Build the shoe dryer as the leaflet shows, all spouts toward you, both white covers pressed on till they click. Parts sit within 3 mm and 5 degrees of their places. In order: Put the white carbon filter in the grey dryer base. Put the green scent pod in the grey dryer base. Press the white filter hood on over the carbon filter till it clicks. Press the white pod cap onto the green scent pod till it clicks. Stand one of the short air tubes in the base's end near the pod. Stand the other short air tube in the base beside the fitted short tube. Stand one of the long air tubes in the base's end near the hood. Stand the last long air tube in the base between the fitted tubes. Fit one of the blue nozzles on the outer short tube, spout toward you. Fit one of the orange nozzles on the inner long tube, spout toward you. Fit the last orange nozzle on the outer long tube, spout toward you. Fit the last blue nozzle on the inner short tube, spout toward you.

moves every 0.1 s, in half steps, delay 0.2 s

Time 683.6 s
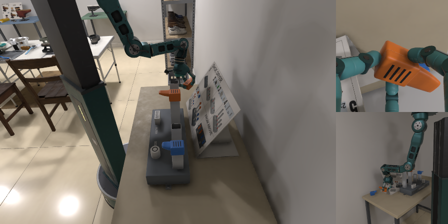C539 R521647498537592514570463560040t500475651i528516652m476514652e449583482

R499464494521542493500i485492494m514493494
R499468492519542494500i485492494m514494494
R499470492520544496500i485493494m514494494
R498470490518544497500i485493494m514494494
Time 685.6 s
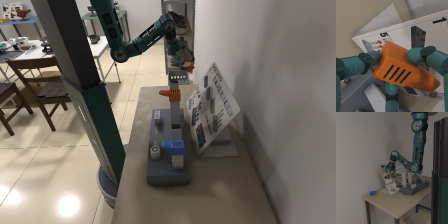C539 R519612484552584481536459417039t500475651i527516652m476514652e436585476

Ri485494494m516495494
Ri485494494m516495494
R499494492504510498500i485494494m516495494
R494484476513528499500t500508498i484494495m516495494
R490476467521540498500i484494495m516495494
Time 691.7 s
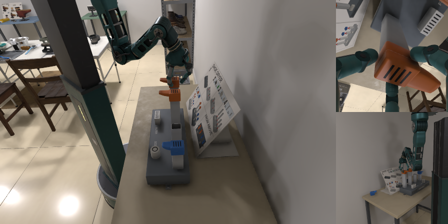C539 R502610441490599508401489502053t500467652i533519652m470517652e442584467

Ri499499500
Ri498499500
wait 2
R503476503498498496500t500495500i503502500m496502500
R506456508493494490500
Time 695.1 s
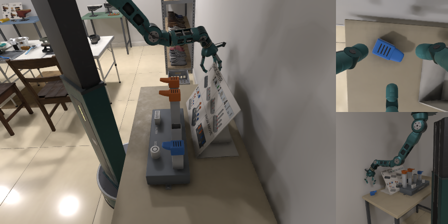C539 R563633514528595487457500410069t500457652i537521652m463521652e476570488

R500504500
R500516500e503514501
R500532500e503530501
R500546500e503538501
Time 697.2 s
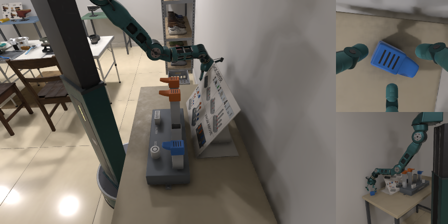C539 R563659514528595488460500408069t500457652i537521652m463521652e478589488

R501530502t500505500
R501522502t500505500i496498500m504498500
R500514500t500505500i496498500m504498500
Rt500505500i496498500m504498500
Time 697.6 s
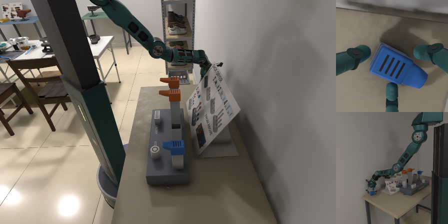C539 R563666514528595488461500408061t500462652i534520652m466520652e481587489

Rt500505500i496498500m504498500
Rt500505500i496498500m504498500
Rt500505500i496498500m504498500
Rt500505500i496498500m504497500
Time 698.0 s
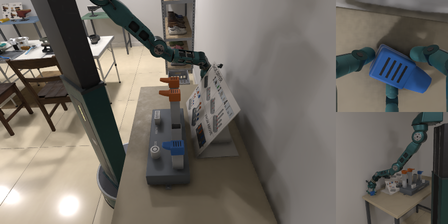C539 R563667514529595488461500408050t500468652i530517652m470517652e481586489

Rt500502499i497498499m504498499
R500498500t500505498i491495497m509495497
R500474500501498497500t500509496i486492494m514492494
R500444500501498493500t500510496
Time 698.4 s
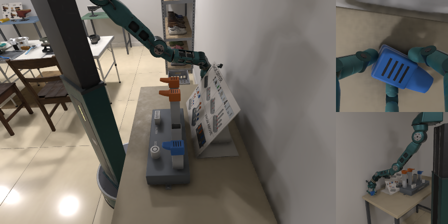C539 R563667514529595488461500408046t500471652i528516653m472516653e481586489

R497420497503500486500
R494402496505500481500t500508497i488493496
R495394493507500480500m513493495
R497392493507498480500m513493495
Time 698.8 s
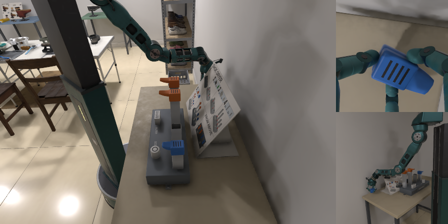C539 R563654514536593490462505408042t500473651i526515651m473515652e471594486

R497394493507500480500m513493495
R497394493505500481500
R495392493506500482500
R493394494506500482500
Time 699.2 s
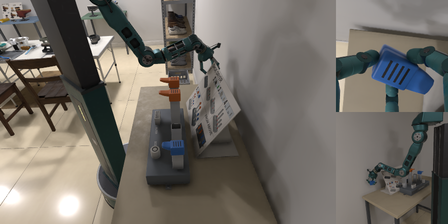C539 R562630512550587495464516408042t500473651i526515651m473515652e464598484

R494394496504502483500
R495396493504502485500
R488400483504504485500
R480412467504506485500
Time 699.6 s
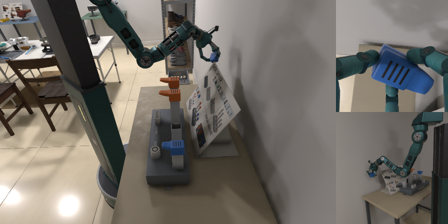C539 R561606511561579498467524409042t500473651i526515651m473515652e465597484

R468448440503512488500
R456484417502518490500
R449500406502520490500t500507498i488494496m514493495
R448504405503522492500i487494496m514493495
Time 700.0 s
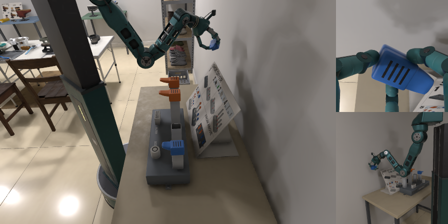C539 R556591501568573496463530412042t500473651i526515651m473515652e460600480

R452504408500524496500i487494496m514493495
R452504408500524496500i487495496m514493495
R454502407501524497500i487495496m514493495
R453500405499526498500i487495496m514493495
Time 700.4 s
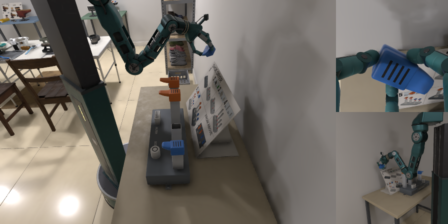C539 R545591480571569486451534420042t500473651i526515652m473515652e447604475

R453500405500528500500i487495495m514493494
R455498404501528502500i487495495m514493494
R457496405500528504500i487495496m514493495
R457498405501528506500i487495496m514493495
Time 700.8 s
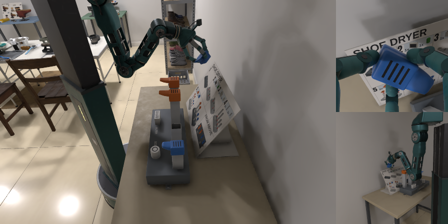C539 R534591458568568473437536431042t500473651i526515652m473515652e439605473

R456496403501528506500i487495496m514493495
R458494403501530508500i487495496m514493495
R459494404504530509500i487495496m514494495
R459492404507528510500i487495496m514494495
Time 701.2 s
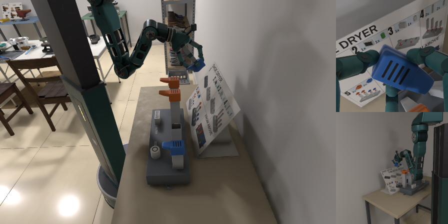C539 R524590437558571460422533447042t500473651i526515652m473515652e440605469

R458492403507528512500i487495496m514494495
R458492403507530512500i487495495m514494494
R456492403508530514500i487495495m514494494
R457492405511528515500i487495496m514494495
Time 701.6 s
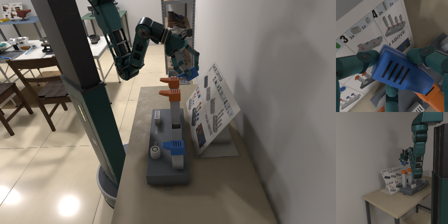C539 R515589415542578453410529467042t500473651i526515652m473515652e446602459

R456494403513528514500i487496496m514494495
R458500407515526515500i487496496m514494495
R467532429518520516500i487496496m514494495
R481570456520514517500i487496496m514494495
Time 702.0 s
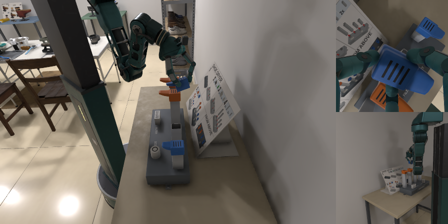C539 R505588393524586454403521489042t500473651i526515652m473515652e452596444

R493592483520508517500i486496496m514494495
R499600498520504516500i486496496m514494495
R502592504517502514500i486496496m514494495
R502580504515502511500i486496495m515494495
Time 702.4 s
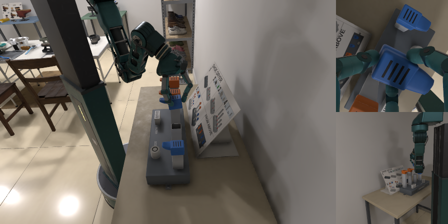C539 R500604385508594467400508501042t500473651i526515652m473515652e450597444

R503562501511502506500i486496495m515494495
R500544500506500504500i486496495m515494495
R500522500i486496496m515494495
Ri486496496m515494495
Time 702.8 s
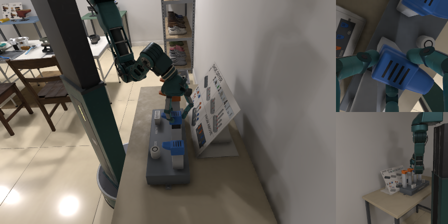C539 R501621386500597477400501503042t500473651i526515652m473515652e450598446

Ri486496495m515494494
Ri486496495m515494494
R500500500i486496495m515494494
R500504500499500503500i486496495m515494494
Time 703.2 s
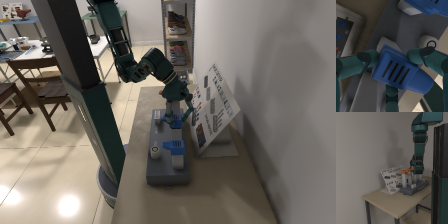C539 R501622386500597477400500502042t500473651i526515652m473515652e449598446

R503508501500500504500t500506498i486496495m515494494
R505510502500500504500i486496495m515494494
R503510501i486496495m515494494
R500510500i486496495m515494494
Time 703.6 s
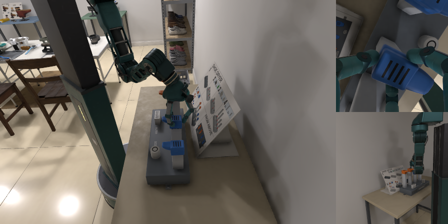C539 R501624386497597477400498502042t500473651i526515652m473515652e450598446

R499510498i486496495m515494494
R500510500i486496495m515494494
R500510500i486496495m515494494
R500510500i486497495m515494494
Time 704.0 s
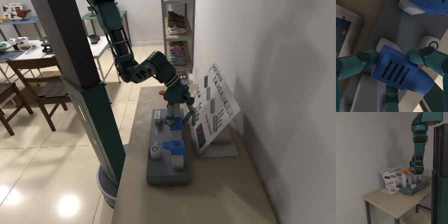C539 R501626386497597477400498502042t500473651i526515652m473515652e450598447

R500510500i486497495m515494494
R498512501i486497495m515494494
R498512501i486497495m515494494
R500510500i486497495m515494494
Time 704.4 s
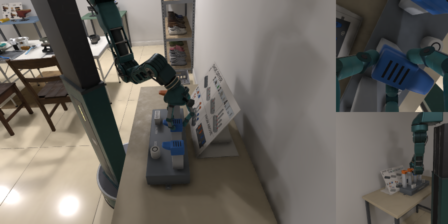C539 R501629386497597477400498502042t500473651i526515651m473515652e449599448

R500506500i486497495m515494494
Ri486497495m515494494
Ri486497495m515494494
R500502500i486497495m515494494
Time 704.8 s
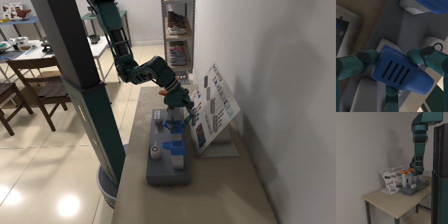C539 R501630386497597477400498502042t500473651i526515651m474515652e449599448

Ri487496496m515494495
Rt500503499i493498498m507497498
Rt500499500i499500500m500500501
Ri501500500m499500500
Rt500498500i501501500m499501500
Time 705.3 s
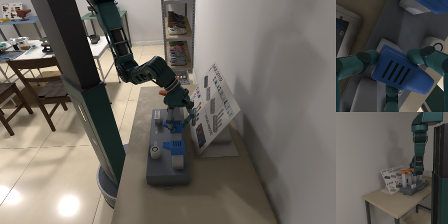C539 R501630386497597477400498502043t500473651i527515651m473516652e449599448

Rt500498500i501501500m498501499
Rt500497500i502501500m497502500
Rt500491500i508504500m493504500
Rt500491501
Rt500493501i504502501m496502501
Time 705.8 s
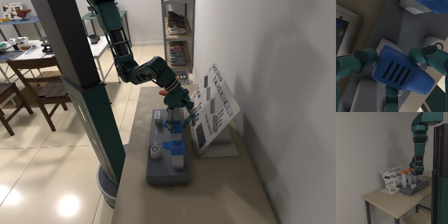C539 R501630386497597477400498502053t500467652i531518652m469518652e449599448

hold
Rt500498500
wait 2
R500494500
R498474501
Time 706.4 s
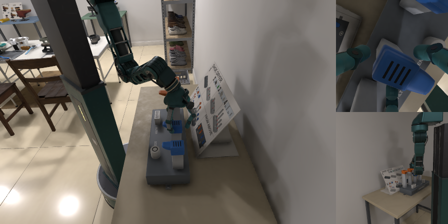C539 R501630386497597477400498502064t500460652i535520653m465520653e449599448

R493452499497498499500
R469440494492488491500
R443436489486478482500
R423446487481478482500
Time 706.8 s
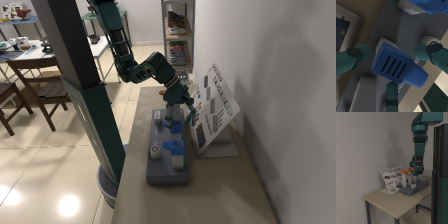C539 R500623385499597475400499500064t500460652i535520653m465520653e448599447

R413456485480482484500
R420466486480488489500
R436474488482492493500
R454480489487494495500
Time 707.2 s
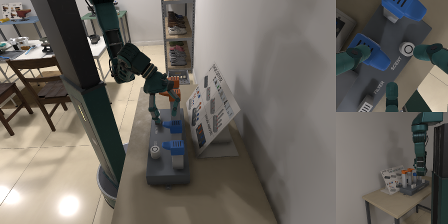C539 R483611382516591463402511484064t500460652i535520653m465520653e437601450

R468486492490496498500
R483494496
R493498499
R500500500500500500500
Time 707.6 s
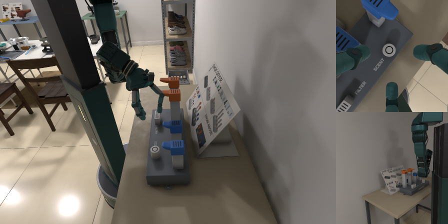C539 R474607380521587455403513479064t500460652i535520653m465520653e434602451

hold
hold
hold
hold
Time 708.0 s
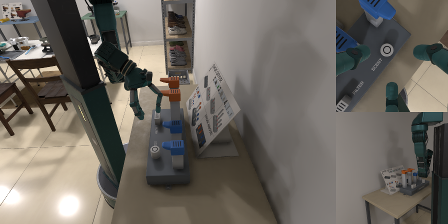C539 R474607380522587455403513479064t500460652i535520653m465520653e434602451

hold
hold
hold
hold
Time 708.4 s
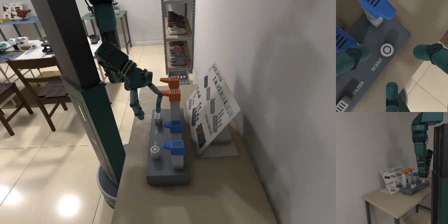C539 R474607380521587455403513479064t500460652i535520653m465520653e434602451

hold
hold
hold
hold
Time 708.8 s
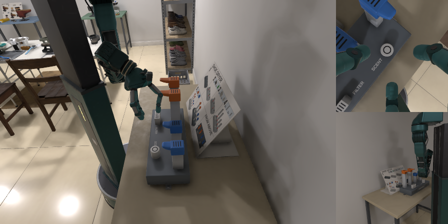C539 R474607380521587455403513479064t500460652i535520653m465520653e434602451

done
